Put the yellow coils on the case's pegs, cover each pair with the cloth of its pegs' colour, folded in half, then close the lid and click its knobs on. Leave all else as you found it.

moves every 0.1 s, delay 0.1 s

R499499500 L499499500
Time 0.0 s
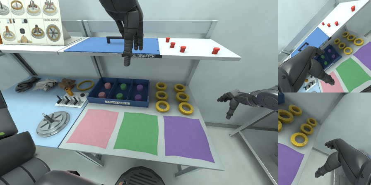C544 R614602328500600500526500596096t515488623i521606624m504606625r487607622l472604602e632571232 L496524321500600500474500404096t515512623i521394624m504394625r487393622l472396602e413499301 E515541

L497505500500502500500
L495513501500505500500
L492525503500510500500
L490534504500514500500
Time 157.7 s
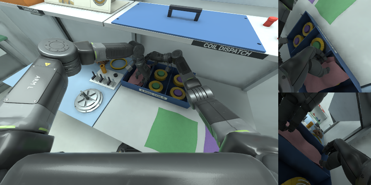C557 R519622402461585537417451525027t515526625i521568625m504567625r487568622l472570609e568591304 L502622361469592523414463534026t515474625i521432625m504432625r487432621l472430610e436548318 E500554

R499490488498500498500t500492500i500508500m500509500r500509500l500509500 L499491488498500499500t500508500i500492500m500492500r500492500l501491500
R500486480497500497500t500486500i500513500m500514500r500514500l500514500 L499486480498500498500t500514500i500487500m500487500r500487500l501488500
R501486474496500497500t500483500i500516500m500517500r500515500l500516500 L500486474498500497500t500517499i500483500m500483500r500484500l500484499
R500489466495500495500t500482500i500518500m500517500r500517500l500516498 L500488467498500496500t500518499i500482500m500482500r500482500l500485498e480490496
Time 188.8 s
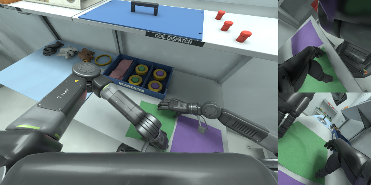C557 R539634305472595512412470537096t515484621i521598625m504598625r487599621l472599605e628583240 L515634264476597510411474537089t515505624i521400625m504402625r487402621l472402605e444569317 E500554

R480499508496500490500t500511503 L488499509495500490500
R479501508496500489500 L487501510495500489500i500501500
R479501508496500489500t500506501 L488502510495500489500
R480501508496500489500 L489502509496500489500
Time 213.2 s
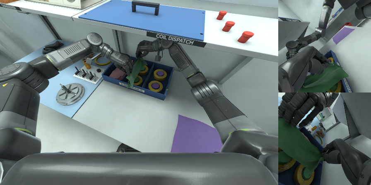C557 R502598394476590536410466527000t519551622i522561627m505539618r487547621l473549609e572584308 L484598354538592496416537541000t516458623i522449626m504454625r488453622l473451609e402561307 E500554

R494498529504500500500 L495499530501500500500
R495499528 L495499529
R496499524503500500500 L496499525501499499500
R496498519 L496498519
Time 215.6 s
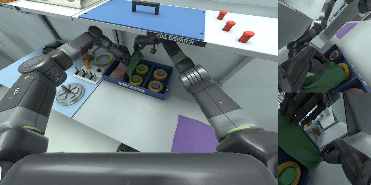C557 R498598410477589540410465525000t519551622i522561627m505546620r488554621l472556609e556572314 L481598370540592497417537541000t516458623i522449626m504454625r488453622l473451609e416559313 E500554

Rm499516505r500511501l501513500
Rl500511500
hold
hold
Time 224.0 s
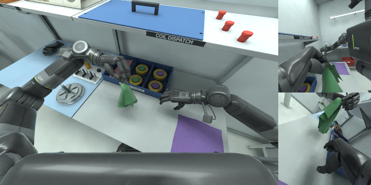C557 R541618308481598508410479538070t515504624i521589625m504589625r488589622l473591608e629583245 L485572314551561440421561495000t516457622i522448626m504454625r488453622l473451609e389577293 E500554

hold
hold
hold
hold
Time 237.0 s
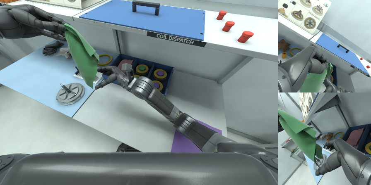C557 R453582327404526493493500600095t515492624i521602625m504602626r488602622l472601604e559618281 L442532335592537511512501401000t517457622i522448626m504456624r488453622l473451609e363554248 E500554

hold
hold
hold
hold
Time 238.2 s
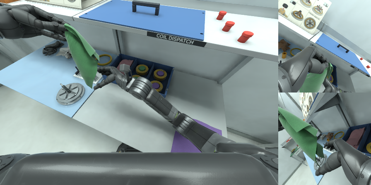C557 R450582327404526493493500600095t515492624i521602625m504602626r488602622l472601604e555619280 L442532335592537511512501401000t517457622i522448626m504456624r488453622l473451609e363554248 E500554

R486503498
R486503498
R486503498e492497504
R488502498e496495508
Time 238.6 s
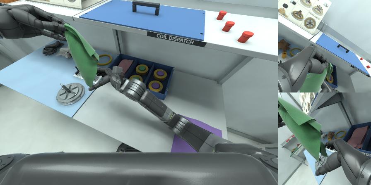C557 R445584326404526493493500600095t515492624i521602625m504602626r488602622l472601604e551619279 L442532335592537511512501401000t517457622i522448626m504456624r488453622l473451609e363554248 E500554

R491501499e498494509
Re498497504
R499500500
hold
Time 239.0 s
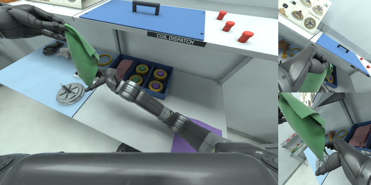C557 R441585326404526493493500600095t515492624i521602625m504602626r488602622l472601604e551617282 L442532335592537511512501401000t517457622i522448626m504456624r488453622l473451609e363554248 E500554

hold
hold
Rt500503500i500497500m500498500r500498500l500498501
Rt500505500i500494500m500496500r500496500l501496502
Rt500505500m500496500r500496500
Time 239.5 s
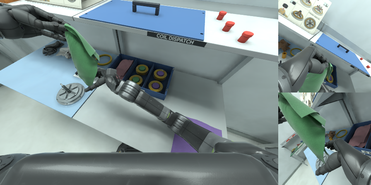C557 R441585326404526493493500600089t515495624i521598625m504600626r488600622l472599605e550617282 L442532335592537511512501401000t517457622i522448626m504456624r488453622l473451609e363554248 E500554

Rt500505500i500495500m500496500r500495500l500497501
Rt500505500i500495500m500496500r500495500l500496502
Rt500505500i500495500m500495500r500495500l500498501
Rt500505500i500495500m500495500r500495500l500497501
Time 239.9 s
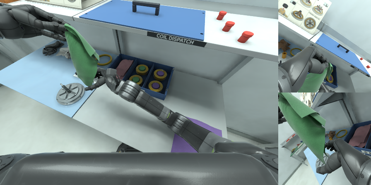C557 R441585326404526493493500600077t515501624i521592625m504594626r488594622l472595607e550617282 L442532335592537511512501401000t517457622i522448626m504456624r488453622l473451609e363554248 E500554

Rt500505500i500495500m500495500r500495500l500497501
Rt500505500i500495500m500495500r500495500
Rt500504500i500495500m500495500r500495500l500494502
Rt500504500i500495500m500495500r500495500l500491501
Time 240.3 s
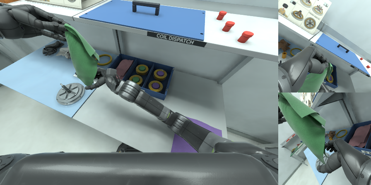C557 R441585326404526493493500600065t515507624i521586625m504588626r488588622l472591608e550617282 L442532335592537511512501401000t517457622i522448626m504456624r488453622l473451609e363554248 E500554

Rt500504500i500495500m500495500r500495500l500492501
Rt500504500i500495500m500495500r500495500l500495500
Rt500504500i500495500m500495500r500495500l500495500
Rt500504500i500495500m500495500r500495500l500495500
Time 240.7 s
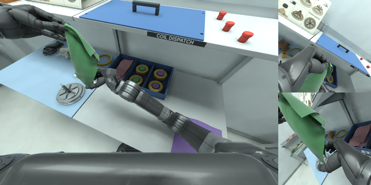C557 R441585326404526493493500600055t515511624i521580625m504582626r488582622l473582609e550617282 L442532335592537511512501401000t517457622i522448626m504456624r488453622l473451609e363554248 E500554

Rt500504500i500495500m500495500r500495500l500495500
Rt500504500i500495500m500495500r500495500l500495500
Rt500504500i500495500m500495500r500495500l500495500
Rt500504500i500495500m500495500r500495500l500495500
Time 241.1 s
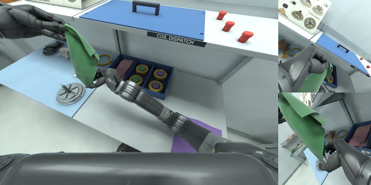C557 R441585326404526493493500600044t515516624i521573625m504576626r488576622l473575609e551617282 L442532335592537511512501401000t517457622i522448626m504456624r488453622l473451609e363554248 E500554

Rt500504500i500495500m500494500r500495500l500495500
Rt500504500i500495500m500494500r500495500l500495500
Rt500505500i500495500m500494500r500495500l500495500
Rt500505500i500495500m500494500r500495500l500495500
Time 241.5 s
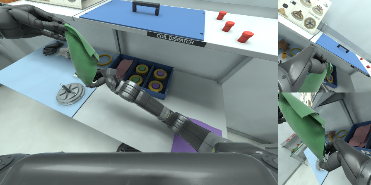C557 R441585326404526493493500600032t515521624i521567625m504569626r488570622l473569609e551617282 L442532335592537511512501401000t517457622i522448626m504456624r488453622l473451609e363554248 E500554

Rt500505500i500495500m500494500r500495500l500495500
Rt500505500i500495500m500494500r500495500l500495500
Rt500505500i500495500m500494500r500495500l500495500
Rt500505500i500495500m500494500r500495500l500495500
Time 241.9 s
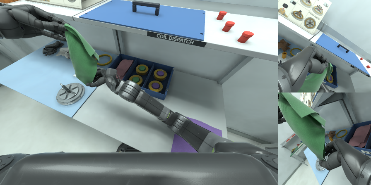C557 R441585326404526493493500600020t515527625i521561626m504561626r488563622l473563609e551617282 L442532335592537511512501401000t517457622i522448626m504456624r488453622l473451609e363554248 E500554

Rt500505500i500494500m500494500r500495500l500495500
Rt500505500i500494500m500494500r500495500l500495500
Rt500506500i500494500m500494500r500495500l500495500
Rt500506500i500494500m500494500r500495500l500495500
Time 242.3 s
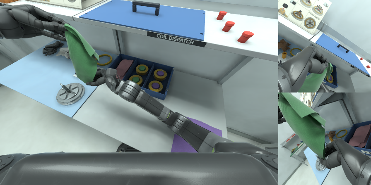C557 R441585326404526493493500600007t515533625i521554626m504554626r488557622l473557609e550617282 L442532335592537511512501401000t517457622i522448626m504456624r488453622l473451609e363554248 E500554

Rt500506500i500494499m500494499r500495500l500495500
Rt500506499i500494498m500494499r500494500l500495500
Rt500507499r500494500l500495500
Rt500504499i500498499m500499499r500494500
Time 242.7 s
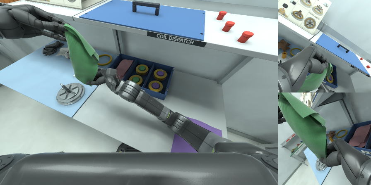C557 R441585326404526493493500600000t515535625i521551626m504549626r488550622l473551609e550617282 L442532335592537511512501401000t517457622i522448626m504456624r488453622l473451609e363554248 E500554

Rt502525490i498487495m501494496
Rt506543476i497476488m501488492
Rt509553462i496468482m502483490
Ri497469481
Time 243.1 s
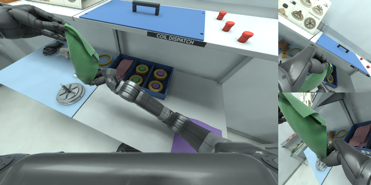C557 R441585326404526493493500600000t516539624i521550626m506549625r488547622l473549609e550617282 L442532335592537511512501401000t517457622i522448626m504456624r488453622l473451609e363554248 E500554

hold
Li495535479
hold
hold
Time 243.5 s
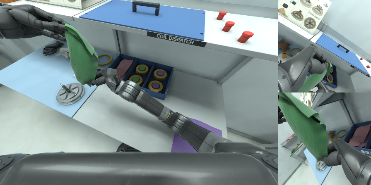C557 R441585326404526493493500600000t515541623i522551626m503550626r488547622l473549609e551617282 L442532335592537511512501401000t517457622i522448626m504456624r488453622l473451609e363554248 E500554

hold
hold
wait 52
R503498500502500499500 L501501500501501501500e501502501
R504497500503499498500 L501503500503503502500e500505499
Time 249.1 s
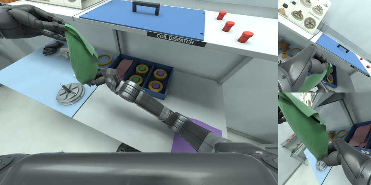C557 R441585326404526493493500600000t515541623i522551626m503550626r488547622l473549609e551617282 L442532335592537511512501401000t517457622i522448626m504456624r488453622l473451609e363554248 E500554

R506496501505498496500 L500506499506505502500e502515502
R508496501506497495500 L499507498508507503500
R510495501509497494500 L497510498510509503500
R511494501510497493500 L496510497512510504500
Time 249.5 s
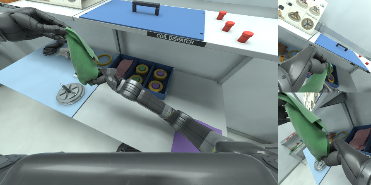C557 R443584326406532492490494599000t515541623i522551626m503550626r488547622l473549609e555614286 L441535334592539508504509401000t516457622i522448626m504456624r488453622l473451609e364562249 E500554

R511494501510496493500 L497512497512510504500
R511494501510496493500 L497512497512511504500
R511494500510496493500 L498512497513511504500
R511493500511496492500 L497511496513511504500
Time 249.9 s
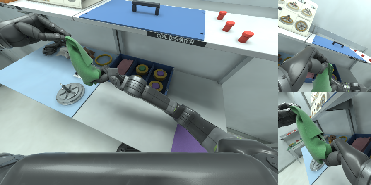C557 R447582326410542493484481597000t514541623i522551626m503550626r488547622l473549609e560610291 L439540332590543501489526404000t516456622i522448626m504455624r488453622l473451609e368576253 E500554

R511494500510496492500 L497512496513511504500
R511494501510496493500t510548464e514483514 L497512496512511504500
R511494500510496493500e514483513 L497511496512511504500
R511493500511497493500e513483513 L497511496512511505500
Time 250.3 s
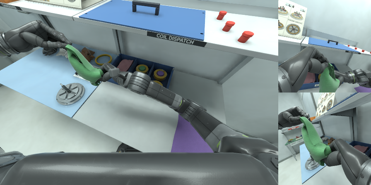C557 R451581327415552495476470592000t514542623i522550626m503550626r488547622l473549609e566603297 L437545331588548496474541413000t516456622i522448626m504455624r488453622l473451609e373585256 E500554

R511494500510497493500 L497511496513511504500
R510494500510496492500 L497512496513511504500
R510494500510496492500 L497511496513511504500
R510494499510496493500 L497512496513511505500
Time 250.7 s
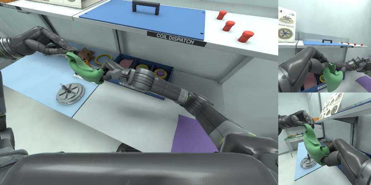C557 R455579327421562499468461586000t514542623i522550626m503550626r488547622l473549609e571597301 L435550329584553492459553426000t516455622i522448626m504454625r488453622l473451609e377591260 E500554

R511494500510496493500 L497512495513511505500
R511494499511496493500 L497511495512510504500
R511494499511496492500 L497511495512511504500i494534480
R511495499510496492500 L497511495512511504500
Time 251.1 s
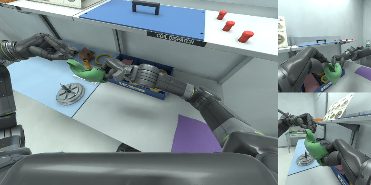C557 R459577327427568504461454579000t514542623i522550626m503550626r488547622l473549609e575592303 L434555328580559490448561441000t515455622i522448626m504454625r488453622l473451609e379593262 E500554

R511494500510497493500 L497511496513511504500
R511494500510497493500 L497511495513510504500
R510495499509497493500 L498510495511510504500
R508495499508497494500 L498508496509508504500
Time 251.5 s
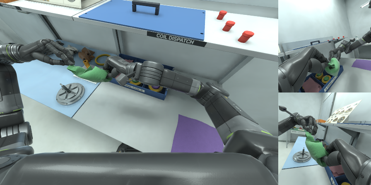C557 R463576327434574510452448571000t514542623i522550626m503550626r488547622l473549609e579586305 L432560326576564489437567460000t515454622i523449626m503453625r488453622l473451609e382595266 E500554

R506496499506497496500 L499506497507507503500e499497502
R505497499505498497500 L499505497506505502500e496495498
R504498499
Lt509456467m503517490
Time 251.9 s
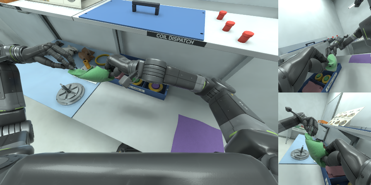C557 R466575328439578515446445564000t514542623i522550626m503550626r488547622l473549609e582581306 L431564325572568489431568475000t515454621i523449626m503452626r488453622l473451609e382594267 E500554

L501499499
hold
Lm503517489
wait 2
L501498498t509457466
hold
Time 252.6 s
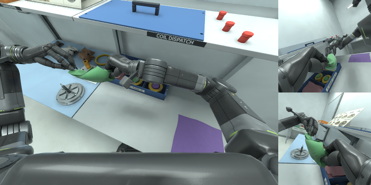C557 R466575328439578515446445564000t514542623i522550626m503550626r488547622l473549609e582581306 L431564325572569489431568475000t515453622i523448626m503452626r488453622l473451609e382594267 E500554

hold
hold
Re496505499
Re490519494
Re483532489
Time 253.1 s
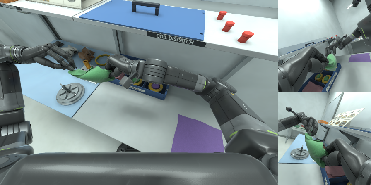C557 R466575328439578515446445564000t514542623i522550626m503550626r488547622l473549609e582582306 L431563325572569489431568475000t515453622i523448626m503452626r488453622l473451609e382594267 E500554

Re478538485
Re474538484
Re472535482
Re470533481
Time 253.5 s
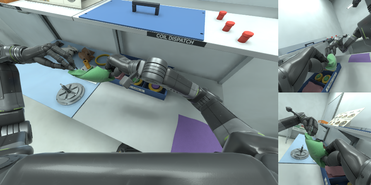C557 R466575328439578515446445563000t514542623i522550626m503550626r488547622l473549609e574595301 L431563325572569489431568475000t515453622i523448626m503452626r488453622l473451609e382594267 E500554

Re477523485
hold
hold
hold
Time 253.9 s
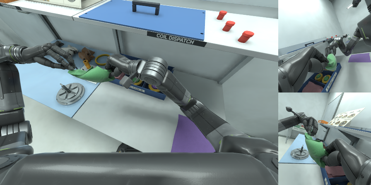C557 R466575328439578515446445563000t514542623i522550626m503550626r488547622l473549609e566604296 L431563325572569489431568475000t515453622i523448626m503452626r488453622l473451609e382594267 E500554

hold
Le497497497
Le487487490
Le479477484
Le476471481
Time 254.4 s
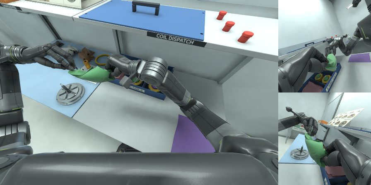C557 R466575328439578515446445563000t514542623i522550626m503550626r488547622l473549609e566604296 L431563325572569489431568475000t515453622i523448626m503452626r488453622l473451609e377590263 E500554

Le478469483
Le480468484
Le482468486
Le487473489
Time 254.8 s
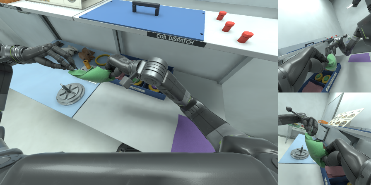C557 R466575328439578515446445563000t514542623i522550626m503550626r488547622l473549609e567604296 L431564325572569489431568475000t515453622i523448626m503452626r488453622l473451609e371581259 E500554

hold
hold
hold
R501499500
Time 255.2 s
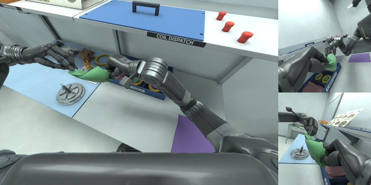C557 R466575328439578515446445563000t514542623i522550626m503550626r488547622l473549609e567604296 L431564325572569489431568475000t515453622i523448626m503452626r488453622l473451609e368574256 E500554

hold
hold
R502498499502499499500 L503502499502502501500
R503496499504499497500e505491508 L505506498505503501500
R504495499506498496500e507488510 L507510497507505502500e507516507
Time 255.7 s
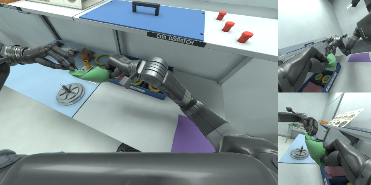C557 R466575328440579516444445562000t514542623i522550626m503550626r488547622l473549609e567603297 L431565324571569490430568478000t515453622i523448626m503451626r488453622l473451609e369575257 E500554

R505494499507498495500 L508513497508507503500
R505493499508497494500 L510515496510509503500
R506492499509496493500 L512518495511510504500
R506492499510496493500 L513520494512511504500
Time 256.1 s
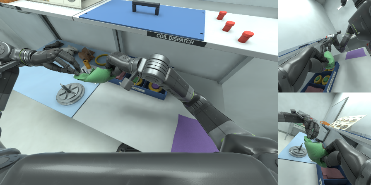C557 R468572328446581523437443554000t514542623i522550626m503550626r488547622l473549609e570598300 L435571323568573491426567495000t515452621i523448626m503451626r488453622l473451609e372581260 E500554

R506492499510496493500 L513520495513511504500
R506491499510496493500 L513519495513511504500
R507492499510496492500 L512519494513511504500
R507492498510496492500 L512520494513511504500t509458467
